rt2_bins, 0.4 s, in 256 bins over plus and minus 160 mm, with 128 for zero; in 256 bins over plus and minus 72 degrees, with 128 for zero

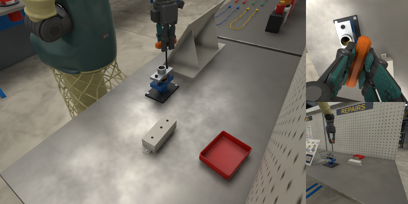R 636 -87 1111, 1 0 -100, 86 -50 1, 17. Base. Camera 1014 -677 1458, -46 58 -67, 82 57 -6

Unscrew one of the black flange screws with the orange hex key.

0 109 160 121 128 128 128 255 128 128 128
